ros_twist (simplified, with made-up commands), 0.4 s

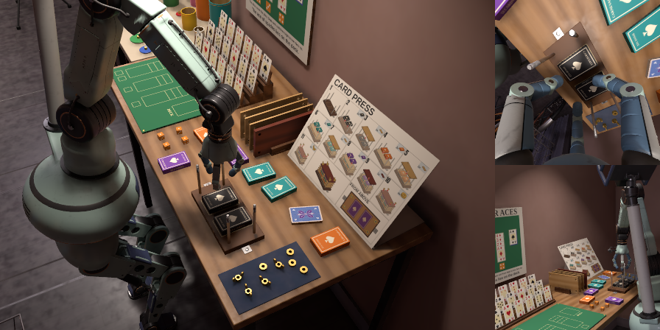R 233 -275 141, -2 6 -100, 43 -90 -6, 52, tips 0 -33 147, 30 17 147, -30 17 147. Base. Camera -105 -1112 1079, 32 63 -71, 89 -45 0

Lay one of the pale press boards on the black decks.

twist: {linear: {x: 0.117, y: 0.104, z: 0.055}, angular: {x: 0.04, y: 0.02, z: 1.41}}
gripper: {position: 0.029}
thumb: {thumb_x: 0.000, thumb_y: 0.021, thumb_z: -0.005}
index: {index_x: -0.020, index_y: -0.011, index_z: -0.005}
middle: {middle_x: 0.020, middle_y: -0.010, middle_z: -0.005}
cmd_vel: {linear: {x: 0.000, y: 0.000}, angular: {z: 0.000}}
